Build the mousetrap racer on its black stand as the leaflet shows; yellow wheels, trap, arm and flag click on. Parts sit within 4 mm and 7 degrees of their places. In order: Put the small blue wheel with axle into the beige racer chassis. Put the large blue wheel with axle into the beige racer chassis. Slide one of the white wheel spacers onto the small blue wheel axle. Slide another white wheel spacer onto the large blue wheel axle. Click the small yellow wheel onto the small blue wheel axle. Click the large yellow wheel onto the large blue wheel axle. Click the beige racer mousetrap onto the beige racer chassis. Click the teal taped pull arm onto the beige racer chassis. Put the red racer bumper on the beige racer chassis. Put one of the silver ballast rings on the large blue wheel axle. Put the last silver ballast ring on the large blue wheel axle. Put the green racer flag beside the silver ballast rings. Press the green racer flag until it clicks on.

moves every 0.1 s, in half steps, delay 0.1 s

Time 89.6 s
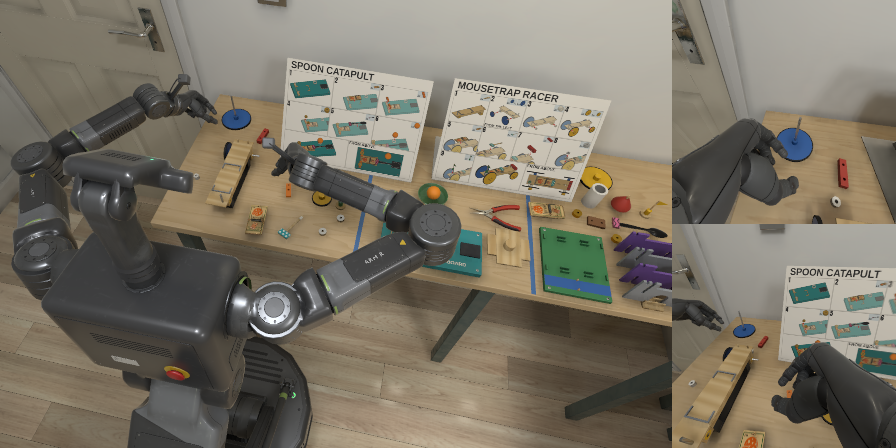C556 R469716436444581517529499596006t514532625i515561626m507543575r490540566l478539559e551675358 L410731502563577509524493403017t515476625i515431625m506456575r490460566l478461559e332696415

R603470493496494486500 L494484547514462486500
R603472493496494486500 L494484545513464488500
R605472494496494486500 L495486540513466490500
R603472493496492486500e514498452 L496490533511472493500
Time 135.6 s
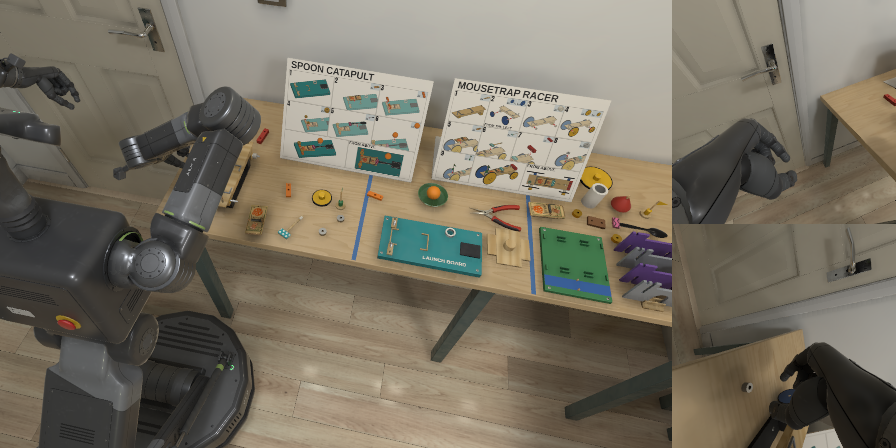C556 R398738460550585517468500595018t514523625i515570626m506543574r491540566l478539559e449656416 L321705484540591492481500402005t515468625i516439626m506457574r490460566l478461559e243672407

hold
R503498497
R505498497 L505498497
hold
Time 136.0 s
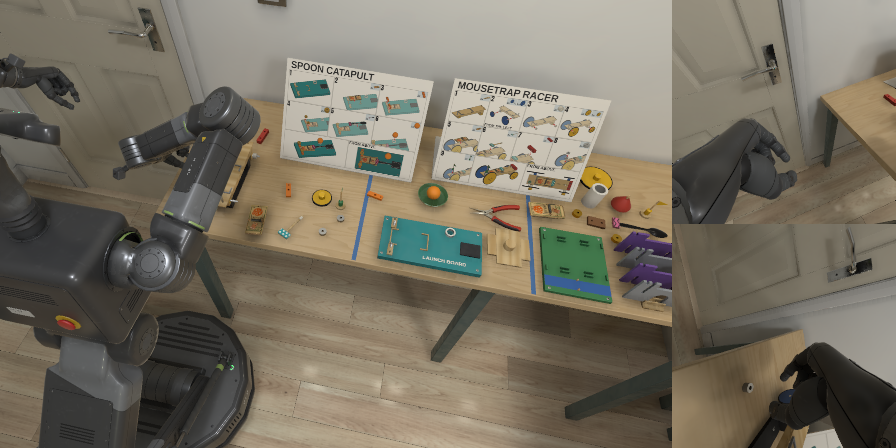C556 R398738460550585517468500595018t514523625i515570626m506543574r491540566l478539559e449656416 L321705484540591492481500402005t515468625i516439626m506457574r490460566l478461559e243672407

R504498498
hold
hold
R501520498e504528511
R500542497e507554516
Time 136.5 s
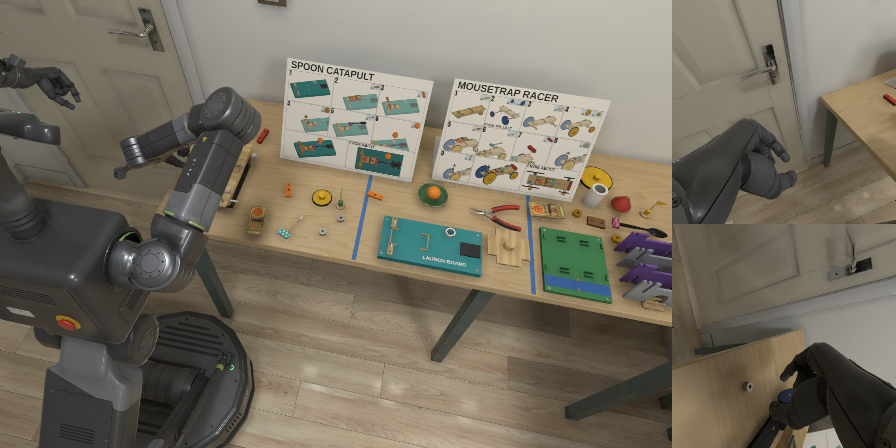C556 R398738460550585517468500595018t514523625i515570626m506543574r491540566l478539559e450656416 L321705484540591492481500402005t515468625i516439626m506457574r490460566l478461559e243672407

R500562497e500568521
R501564498e504568517
R501556498e508566512
R501536498e505548507
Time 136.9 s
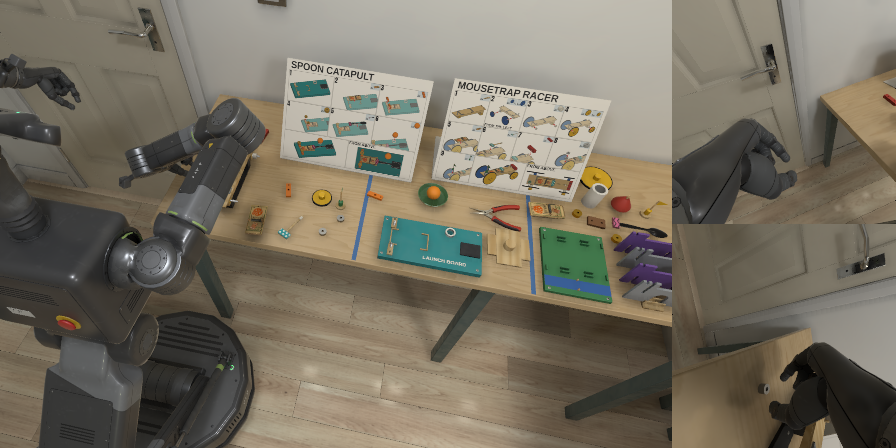C556 R398749460550585517468500595018t515523625i515570626m506543574r491540566l478539559e451668420 L321706484540591492481500402005t515468625i516439626m506457574r490460566l478461559e243672407

R503520497
hold
hold
hold
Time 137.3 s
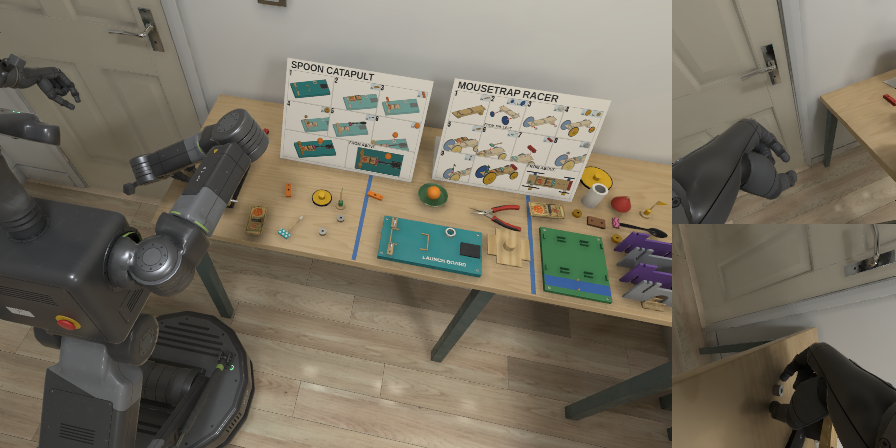C556 R398754460550585517468500595018t514523625i515570626m506543574r491540566l478539559e451674420 L321705484540591492481500402005t515468625i516439626m506457574r490460566l478461559e243672407

Rt501504500i500495500
Rt500507500i500493500
hold
Rt501506499i501492499
Rt501505499i501491499
Rt500505500
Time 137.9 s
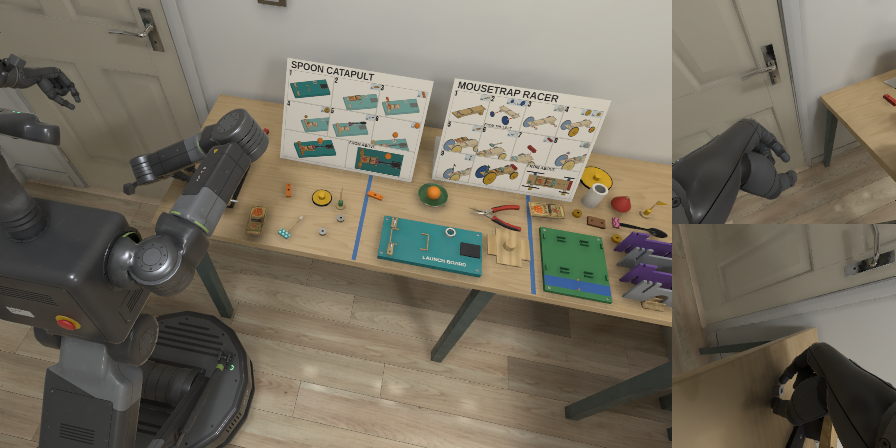C556 R398754460550585517468500595009t514530625i515564626m506543574r491540566l478539559e451674420 L321706484540591492481500402005t515468625i516439626m506457574r490460566l478461559e243672407

Rt500503500i501494500
Rt500501500i500496499
Rt501505498i501492497m500500499r500500499l501500499
Rt501509497i502488496m500500497r500500497l501500497
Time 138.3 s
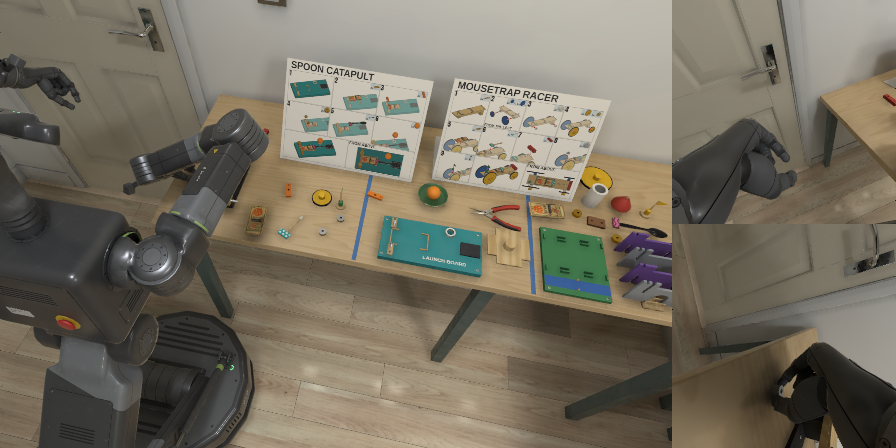C556 R398754460550585517468500595005t515532625i515560626m506543574r491540566l478539559e451674420 L321705484540591492481500402005t515468625i516439626m506457574r490460566l478461559e243672407

R500496497t502511496i502489496
R500482497t502512496i502489496m500500497r500500497
R501460498t501510497i501490497m500500497r499500497l501500498
R501436498t501506499i501494499m500500497l500500498
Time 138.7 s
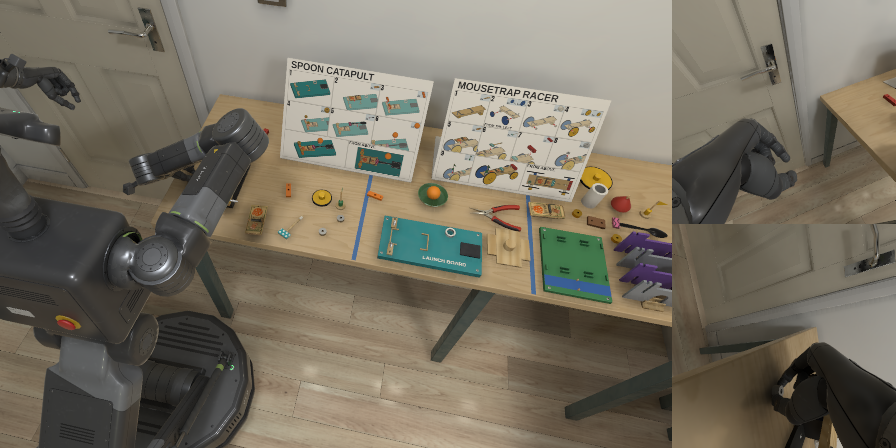C556 R398753460550585517468500595003t515532624i516558625m506544571r491540563l479539556e451673420 L321706484540591492481500402005t515468625i516439626m506457574r490460566l478461559e243672407

R501422498t501505499i501495499m500500497r500500497l500500498e510448485
R500430497m500500497r500501498l500501499
R501446498l500501499
R503470497r500502499
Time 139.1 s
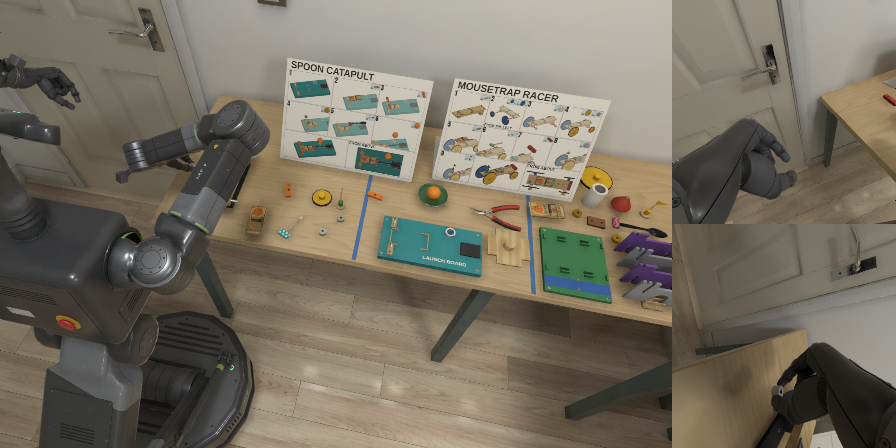C556 R398740460550585517468500595004t515532624i516558626m506544568r490540560l479539554e453665418 L321705484540591492481500402005t515468625i516439626m506457574r490460566l478461559e243672407

hold
hold
hold
R507478495498504509500 L517504489
R512454492494508516500 L535512477
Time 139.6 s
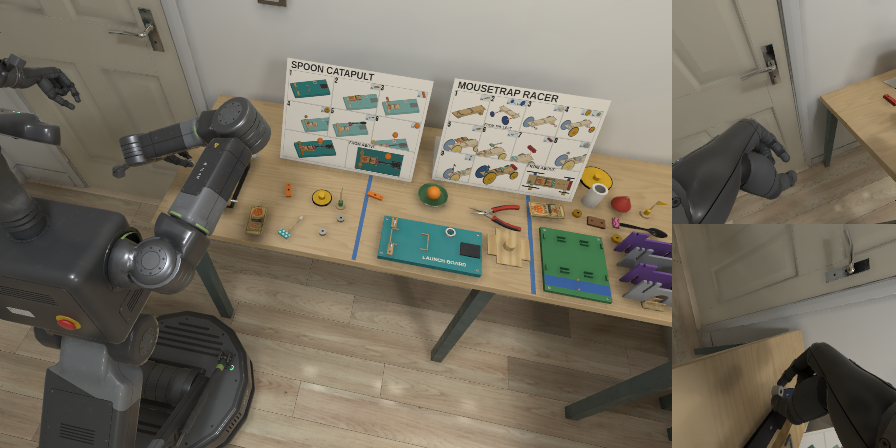C556 R398736460550585517468500595004t515532624i516558626m506544567r490542559l479540554e454663417 L321706484540591492481500402005t515468625i516439626m506457574r490460566l478461559e243672407

R522428490491514526500 L559522461e508490509
R526420485489516532500e560474454 L574528452500500497500
R530414483489518535500e562476448 L585532446
R531416482489518535500e559478445 L586532444
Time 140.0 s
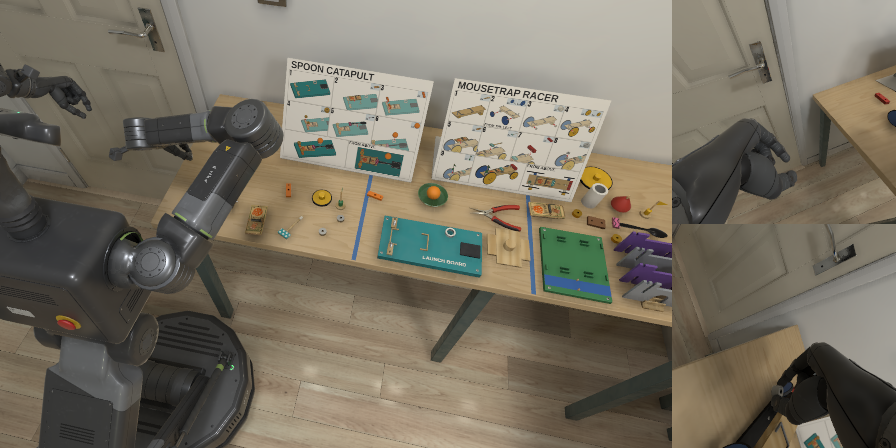C556 R401725458537592508476501597004t515532624i516558626m506544567r490542559l479540554e464659410 L331710478541591492481500402005t515468625i516439626m506457574r490460566l478461559e244670409

R535426480489516535500e562490442 L586536444
R541434477490516536500 L588534446500500497500
R547448469492516538500 L589536444
R555458463493518536500 L589534444500500497500
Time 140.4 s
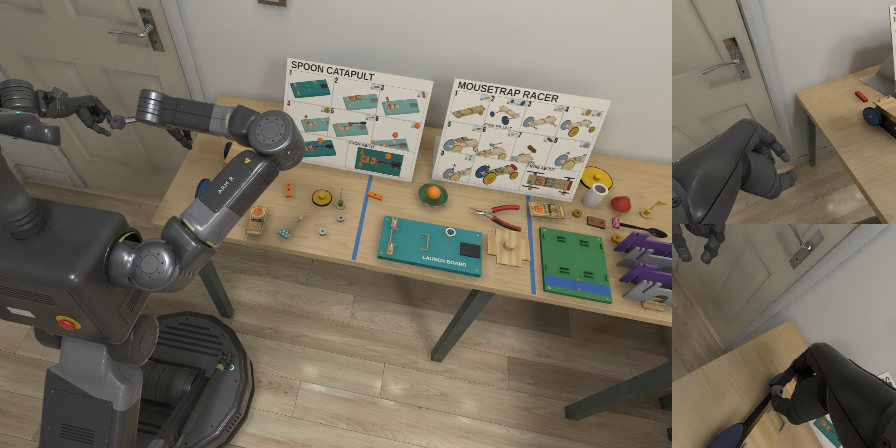C556 R407711454514599498486504599004t515532624i516558626m506544566r490542559l479540554e477656399 L348717468542591492481500402005t515468625i516439626m506457574r490460566l478461559e251668417

R562470458493516536500 L586534444500500497500
R568480453493516536500 L587536443
R572492448495516537500 L586536444500500497500
R571502447495516537500e559552383 L586534444e589508559
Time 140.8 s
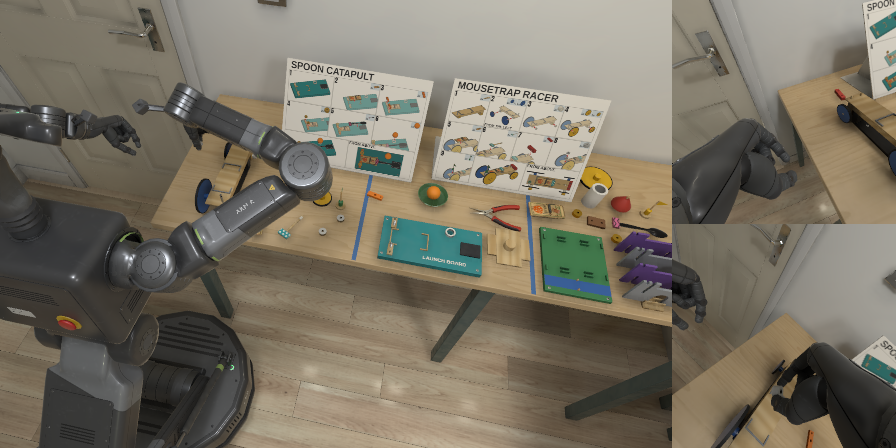C556 R418704446488599493497506600004t515532624i516558626m506544566r490542559l479540554e491663382 L366724457543590492481500402005t515468625i516439626m506457574r490460566l478461559e263668429

R568514450498514537500e549554379 L585534446500500497500e597512556
R564522452499514538500t501507498 L586536444500500497500e608520552
R556538458499514538500i500495498 L583536447e609530545
R549548463500514537500t502506498 L585536446500500497500e611532539
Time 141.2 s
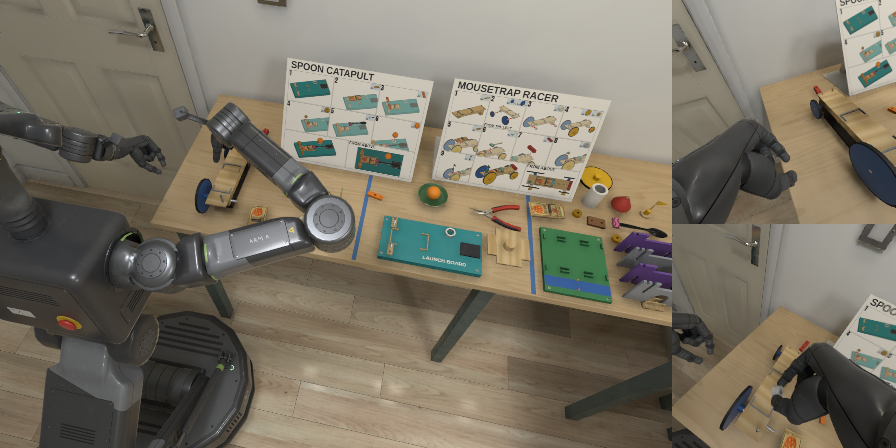C556 R431706436462592494505509600004t515532624i516558626m506544566r490542559l479540554e502674359 L384732447544589491480500402005t515468625i516439626m506457574r490460566l478461559e282671441

R540560471503514537500t502506499 L581532448500500497500e609532529
R533570473505514538500 L575532451e603532521
R526580478505512538500 L558524460e582526511
R522586480505512538500 L540516471500500497500e560520503
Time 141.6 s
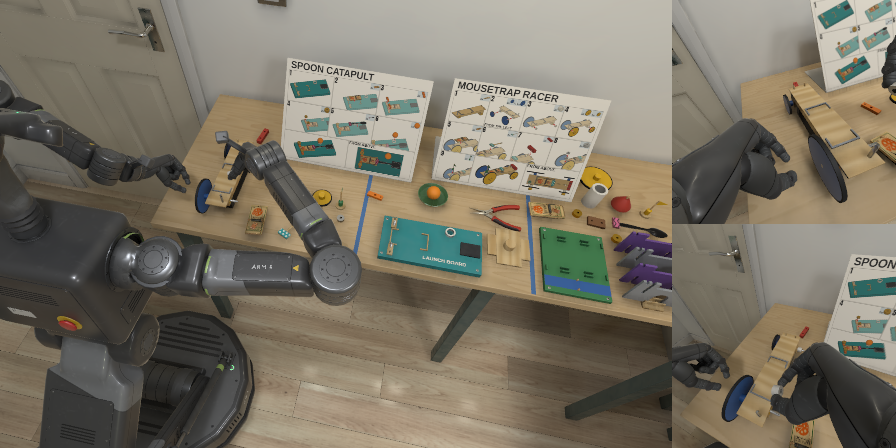C556 R439717430439579499512510599004t516532624i516559626m506544566r490542559l479540554e504683338 L401739437545589491480500402005t515468625i516439626m506457574r490460566l478461559e303678447

R520588483507514538500 L520508486
R517588483507514538500
R517574486507512529500t500507498i501494498 L497498500500500500500
R515556492503510521500t500508498i501493498l500501499
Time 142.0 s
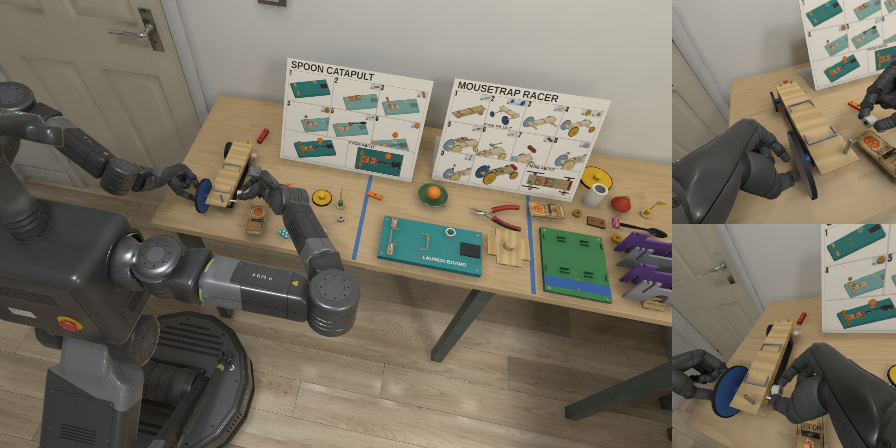C556 R442734427420560508518510598004t516532624i516559626m506544566r490542559l479540554e502686327 L407741433546588491480500402005t515468625i516439626m506457574r490460566l478461559e311680448

R509530495t500509497i501492497m500501498r499501499
R501510498502502504500t500508498i501493498r499501498
Rt501506499i501495499m500500499r500500499
Rr500499500
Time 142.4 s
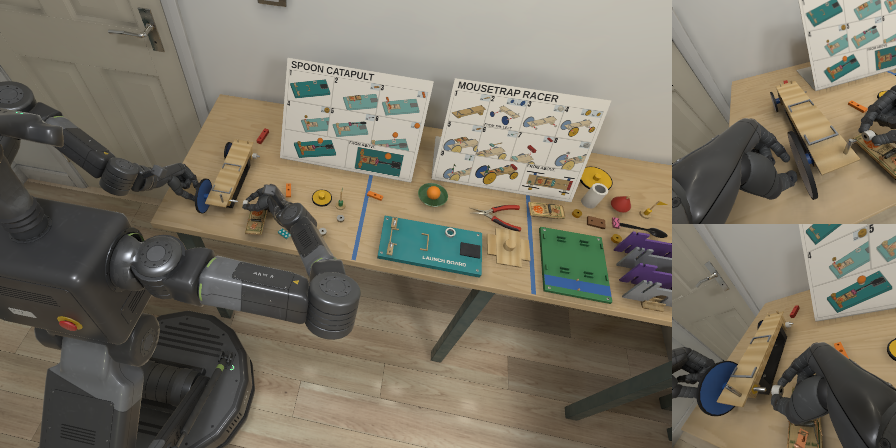C556 R445742426416552513521511597004t516533624i516559625m506545565r490543558l478541553e502687327 L406741433546588491480500402005t515468625i516439626m506457574r490460566l478461559e311680448

Rm500499501r500499501l501500501
Rt500505498m500500501
hold
R494496500 L496500502
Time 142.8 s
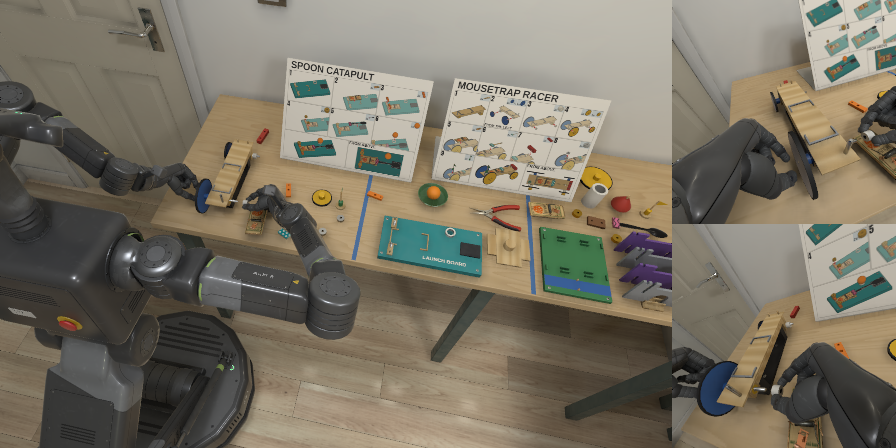C556 R445742426415552513521510597004t516533624i516559626m506544566r490542559l479541553e502687327 L406741433546588491480500402005t515468625i516439626m506457574r490460566l478461559e311680448

hold
hold
hold
R487498500498502499500 L503498497
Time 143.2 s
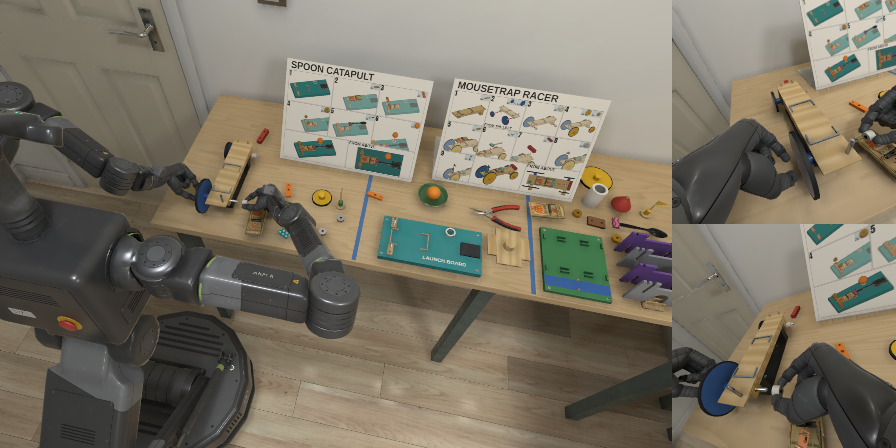C556 R444742426415552513521510597004t515533624i516559626m506544566r490542559l479541553e502687327 L406741433546588491480500402005t515468625i516439626m506457574r490460566l478461559e310680448

R479498500500504497500 L508500496
R477498502 L511500496
R482498503 L510500498
R485498503
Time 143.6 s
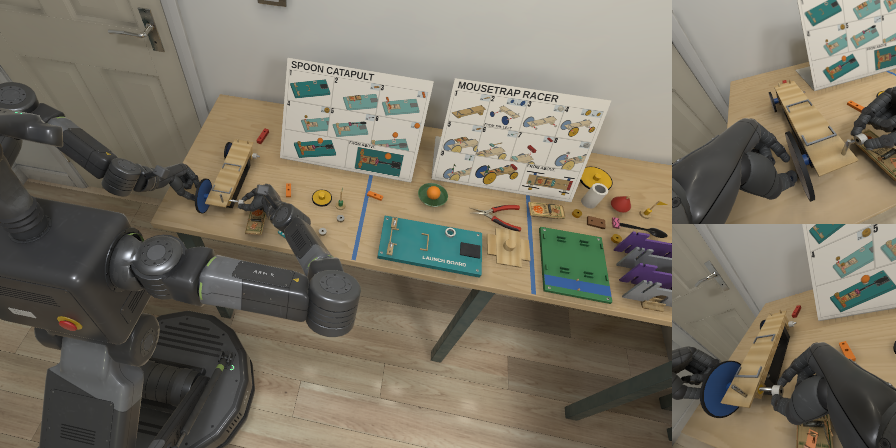C556 R441742427416553514523510597004t515533624i516559626m506544566r490542559l479541553e502687328 L408742433546588491480500402005t515468625i516439626m506457574r490460566l478461559e312681448

R486496501 L501500498
R492496501
L498498499
hold
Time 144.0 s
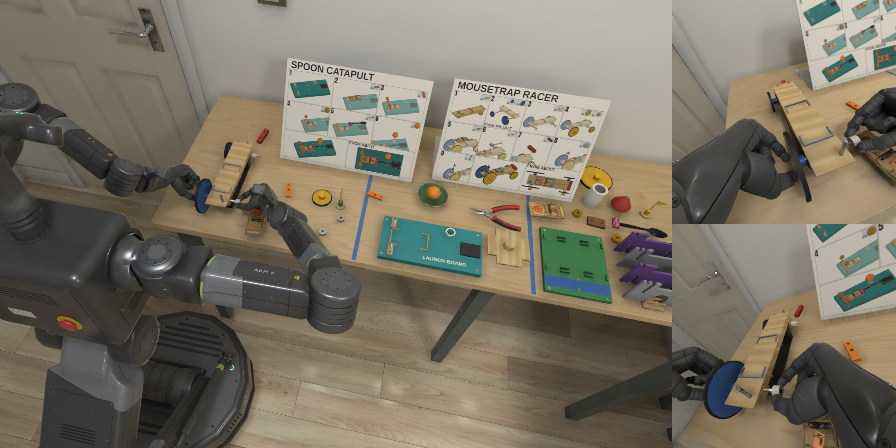C556 R439742427416553514523510597004t515533624i516559626m506544566r490542559l479541553e502687330 L409742433546588491480500402005t515468625i516439626m506457574r490460566l478461559e313681448

hold
R492498501
R482500503
R476500503
R476498503
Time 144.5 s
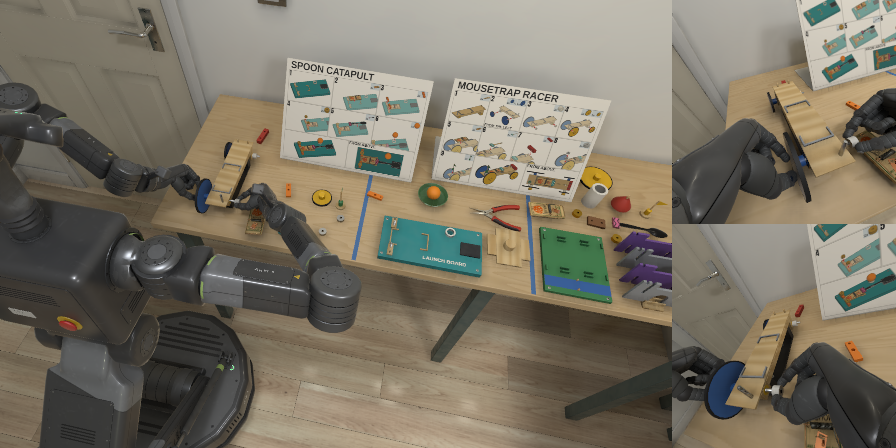C556 R438742427416553514523510597004t515533624i516559626m506544566r490542559l479541553e503687331 L409742433546588491480500402005t515468625i516439626m506457574r490460566l478461559e313681448

hold
R492496501
hold
hold
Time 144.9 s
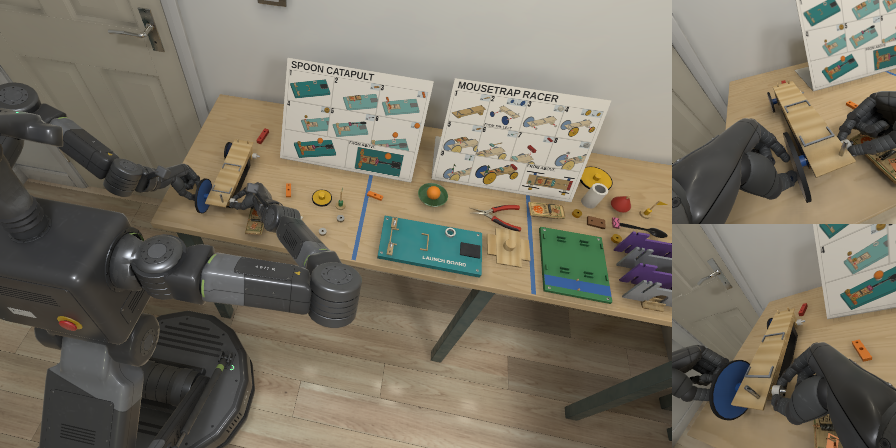C556 R435742428416553514523510597004t515533624i516559626m506544566r490542559l479541553e503687332 L409742433546588491480500402005t515468625i516439626m506457574r490460566l478461559e313681448

Rt501504499i500496499m500500501r500500501
Rt500501500i500499500m500500501r500500501
Rt500499500i500501500m500500499r500500499
Rt500498500i500501500m500500499r500500499
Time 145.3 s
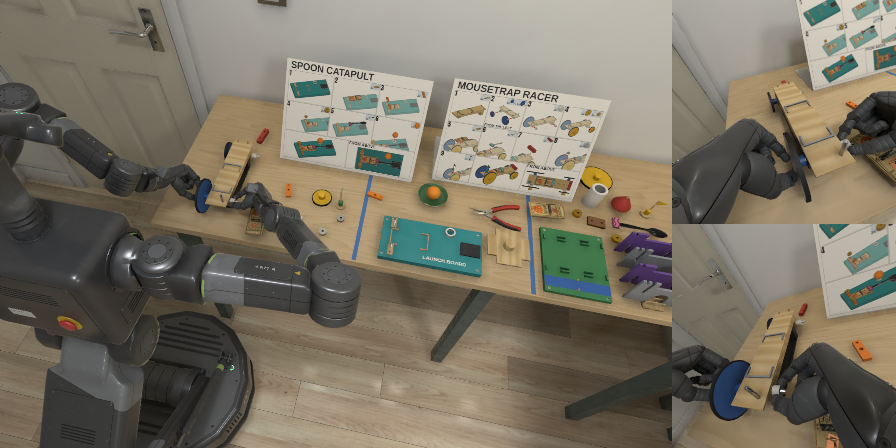C556 R435742428416553514523510597005t515532624i516560626m506544567r490542559l479541554e503687333 L409742433546588491480500402005t515468625i516439626m506457574r490460566l478461559e313681448

Rt500498500i500502500
Rt500498500i500503500
Rt500495500i499507500m500500502r500500501l500500501
Rt500494500i499507499m500499505r500500503
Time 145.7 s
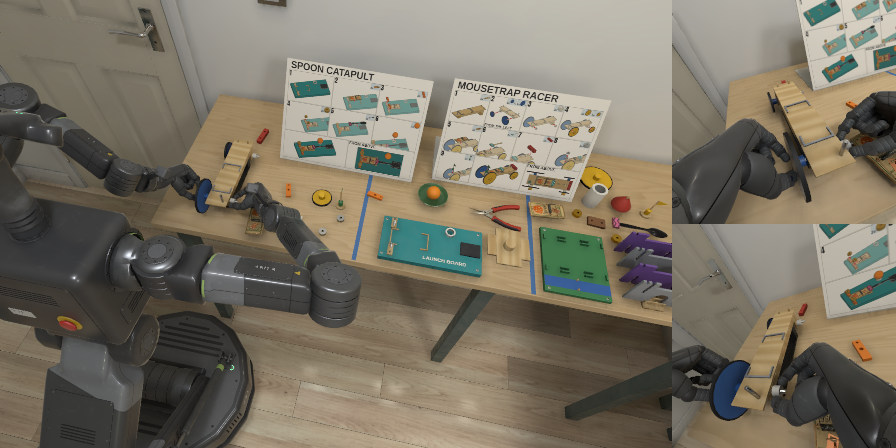C556 R435742428416553514523510597008t515530624i516562626m507544566r490542559l479541553e503687333 L409742433546588491480500402005t515468625i516439626m506457574r490460566l478461559e313681448

Rt500497500r500500504l500499502
Rt500499500m500500505
R498496499m500500502l501498503
R508486496m500500502r500500502l500499504
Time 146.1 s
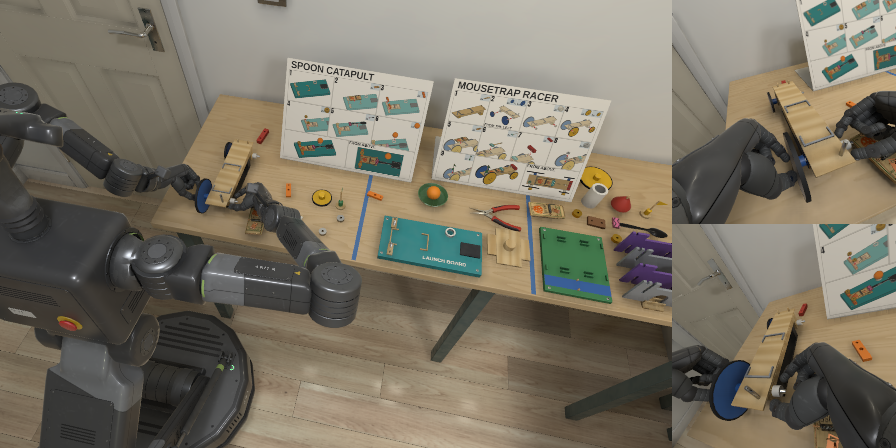C556 R435742428416553514523510597015t515526624i515568625m507543572r490542562l478540556e503687333 L409742433546588491480500402005t515468625i516439626m506457574r490460566l478461559e313681448

R521472494m500500502r500500502l501499503 L497498500
R535452490l500500502 L490498502
R542440488r500499501 L483498501
R539440491r500499501 L477498502
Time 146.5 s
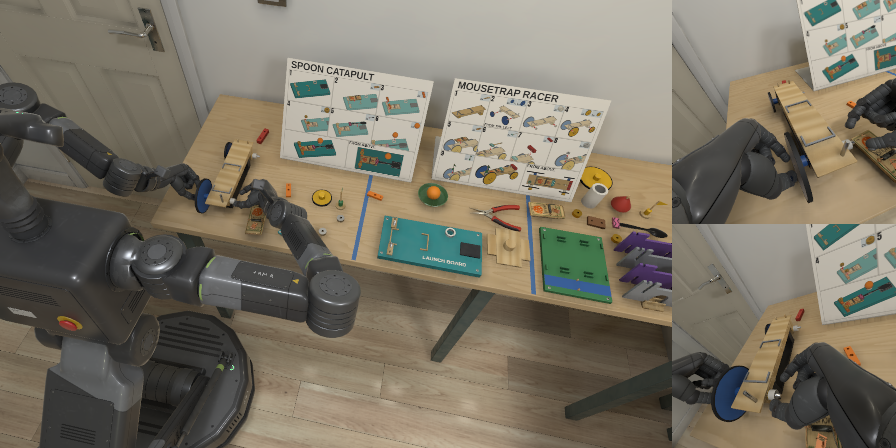C556 R441736427416553514523510597015t515526624i515569625m507543574r490542565l479539559e502686328 L408742433546588491480500402005t515468625i516439626m506457574r490460566l478461559e313681448

R529454493 L480498502
R517472496r500499501 L486498501
hold
L497498500
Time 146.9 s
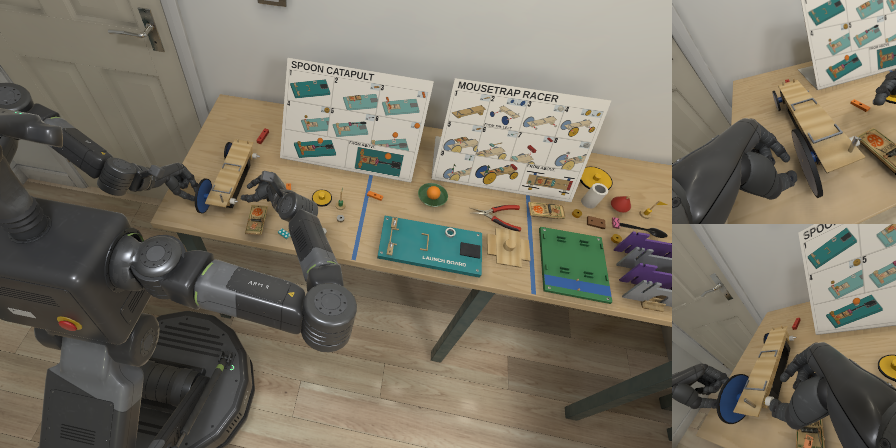C556 R446728425416553514523510597015t515526624i515569625m507543574r490540566l479539559e500686321 L405742433546588491480500402005t515468625i516439626m506457574r490460566l478461559e309681448

hold
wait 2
R496496502500498497500
R496494505499494492500
R495492509499488489500
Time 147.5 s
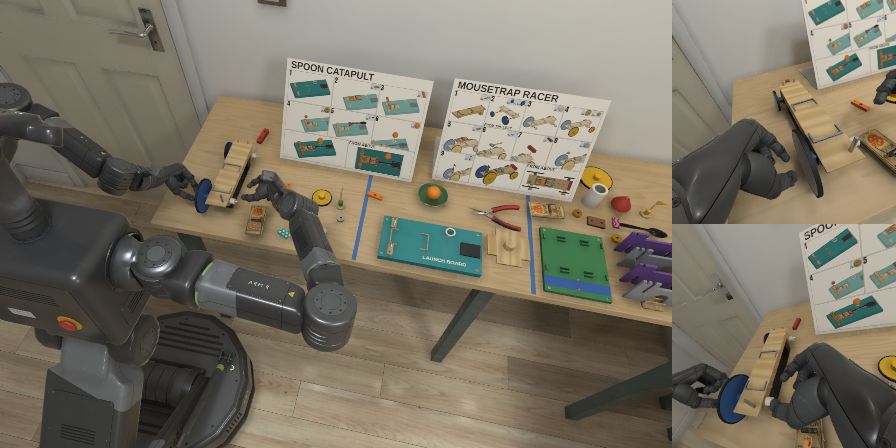C556 R446728426417554514522510597015t515526624i515569625m507543574r490540566l479539559e500686321 L405742434546588491480500402005t515468625i516439626m506457574r490460566l478461559e309681448

R496490515499486483500
R495486522500482479500
R495484525499482473500
R495480530499480470500
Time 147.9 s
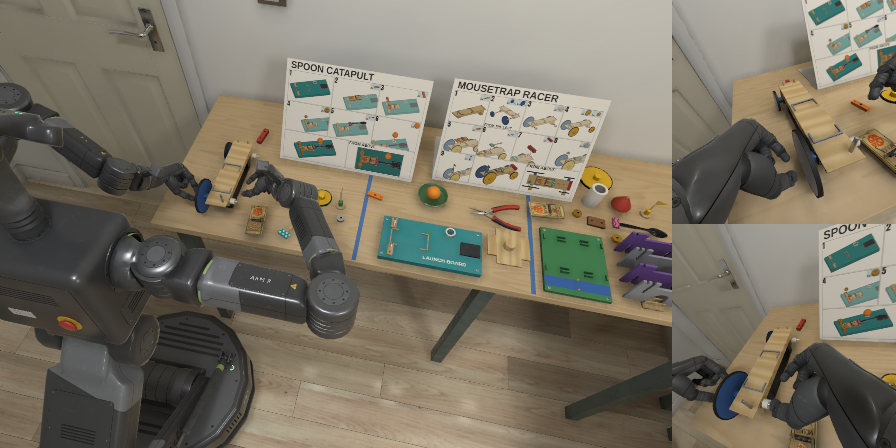C556 R446727429423564505513508599015t515526624i515569625m507543574r490540566l479539559e502686326 L405742434546588491480500402005t515468625i516439626m506457574r490460566l478461559e309681448

R497476534500482469500
R499470541500484469500e508502565 Le501500498
R501468545500486469500e505510569
R503466549502490470500e502518572
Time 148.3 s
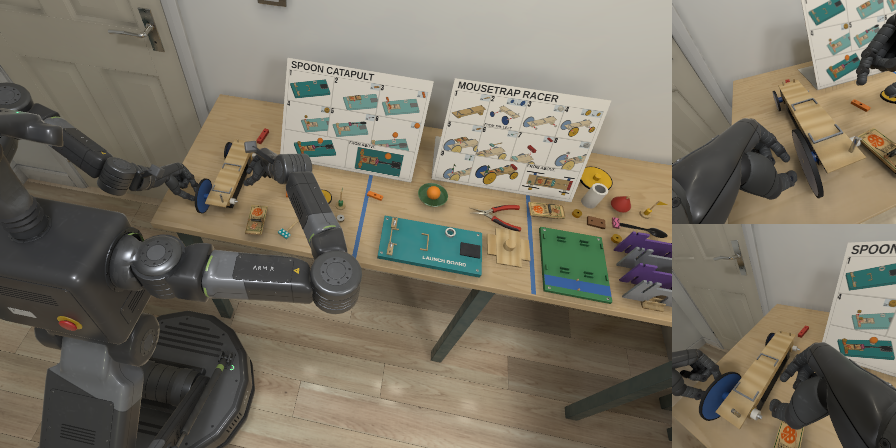C556 R447723435438578496503507600015t515526624i515569625m507543574r490540566l479539559e504685338 L405742434546588491480500402005t515468625i516439626m506457574r490460566l478461559e309681448

R505458554505496473500e500520568
R507456550505502475500e497524563 L498498499
R510456547505506478500e494528560
R514456543506510484500e491532555
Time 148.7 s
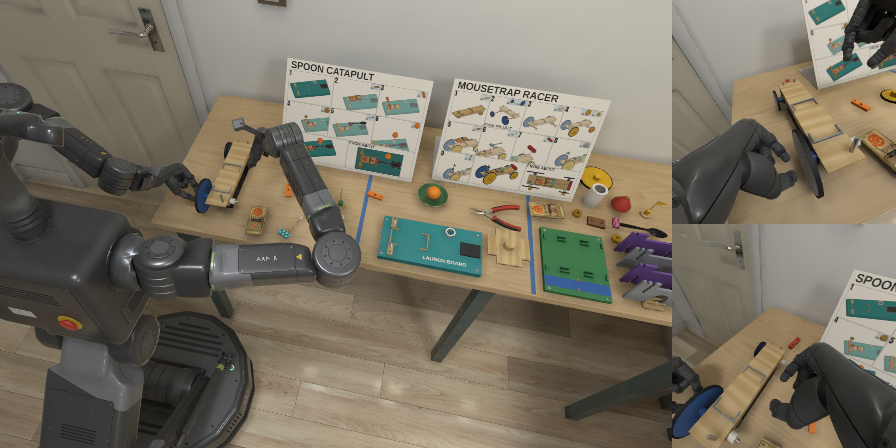C556 R449716446453588497501504600015t515526624i515569625m507543574r490540566l479539559e503689352 L405742434546588491480500402005t515468625i516439626m506457574r490460566l478461559e309681448

R517458538506512490500e490534546
R520462532504514493500e489536541
R521468528504516495500e488530539
R519474521503516497500e489526532
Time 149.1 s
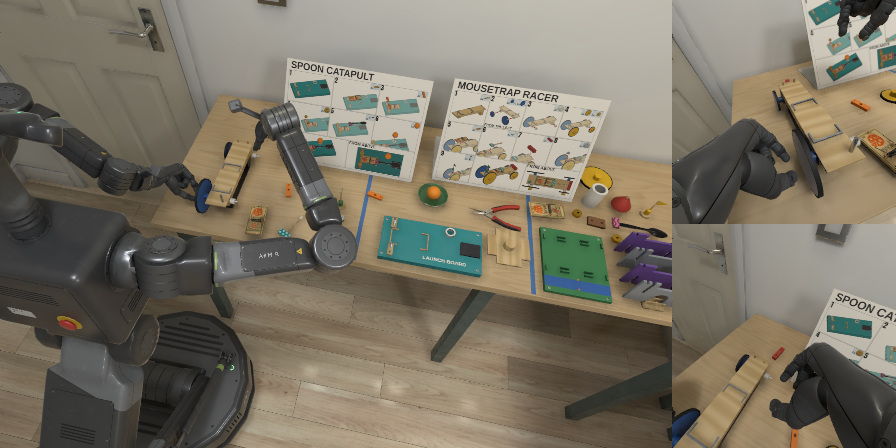C556 R453709454459591503510501599015t515526624i515569625m507543574r490540566l479539559e501695361 L405742434546588491480500402005t515468625i516439626m506457574r490460566l478461559e309681448

R517480514501514498500e491524524
R514484509500510500500e491520516
R506492505e495512509
R503494503502502501500e497504503
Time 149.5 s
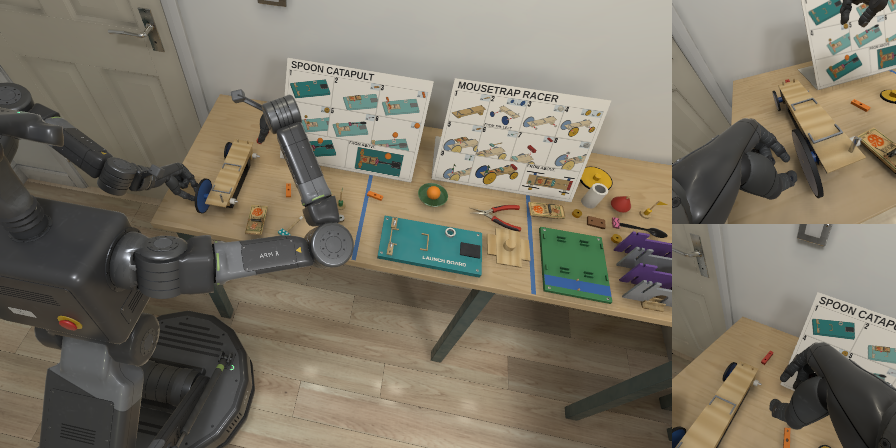C556 R457705457460591507519500598015t515526624i515569625m507543574r490540566l479539559e499700367 L405742434546588491480500402005t515468625i516439626m506457574r490460566l478461559e309681448

hold
hold
hold
R511510491498500490500t500496500i500503500 L481490510e477486499
